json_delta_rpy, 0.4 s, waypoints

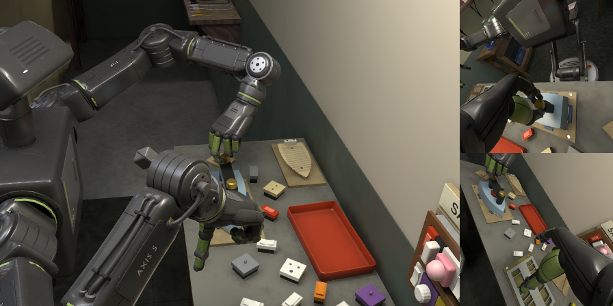R 377 -274 213, 0 1 -100, 82 57 0, 96, tips 15 -12 123, 23 106 124, 6 106 125, -10 40 66, -21 39 60. L 438 115 128, 1 0 -100, 81 59 1, 15, tips 15 -31 124, 24 -61 126, 6 -62 125, -10 -40 61, -21 -40 55. Base. Camera 271 -856 782, 15 82 -55, 99 -16 3

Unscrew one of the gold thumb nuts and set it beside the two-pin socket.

{"right": {"position": {"x": 0.0, "y": -0.1, "z": 0.0}, "thumb": {"thumb_x": -0.1, "thumb_y": 0.3, "thumb_z": 0.1}, "index": {"index_x": 0.1, "index_y": 0.1, "index_z": 0.0}, "middle": {"middle_x": -0.4, "middle_y": 0.0, "middle_z": 0.0}, "ring": {"ring_x": -0.1, "ring_y": -0.1, "ring_z": 0.3}, "little": {"little_x": -0.2, "little_y": 0.1, "little_z": 0.4}}, "left": {"position": {"x": -0.2, "y": 0.4, "z": 0.0}, "rotation": {"roll": 0.0, "pitch": 0.3, "yaw": 47.5}, "grip": 0.00, "thumb": {"thumb_x": 2.2, "thumb_y": -16.5, "thumb_z": -5.0}, "index": {"index_x": -2.2, "index_y": 10.7, "index_z": -3.9}, "middle": {"middle_x": -0.4, "middle_y": 6.2, "middle_z": -2.3}, "ring": {"ring_x": 0.0, "ring_y": -1.0, "ring_z": -3.7}, "little": {"little_x": -0.2, "little_y": -1.0, "little_z": -2.7}}, "base": {"forward": -0.1, "left": 0.1, "turn_left": 0.0}}
